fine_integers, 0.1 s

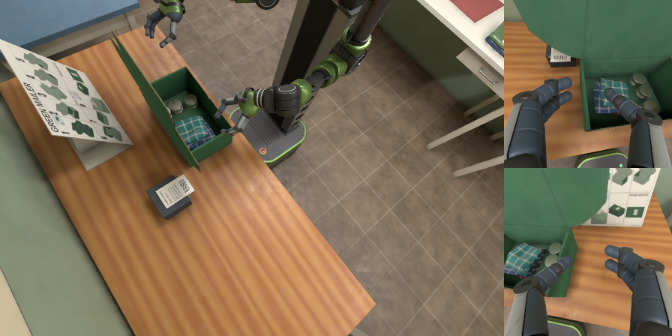R 497 -277 219, 79 16 -59, 19 -98 -1, 48, tips 0 -32 146, 12 32 147, -12 32 147. L 498 151 221, 78 -16 -60, -19 -98 2, 46, tips 0 32 145, 12 -31 147, -12 -31 147. Base. Camera 727 479 934, -28 -19 -94, -79 60 12
49684,-27735,21928,-27035,-2557,-13766,4777,0,-3245,14551,1151,3236,14664,-1152,3247,14654,49770,15071,22090,27156,-2474,13496,4615,0,3225,14548,1151,-3114,14662,-1152,-3085,14656,0,0,0

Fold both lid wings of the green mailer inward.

52186,-29382,22714,-26100,-3385,-14468,4857,0,-3319,14551,1151,3220,14662,-1152,3230,14652,52547,21120,22794,26178,-3318,14322,4655,0,3272,14556,1152,-3157,14658,-1152,-3101,14652,9,8,0
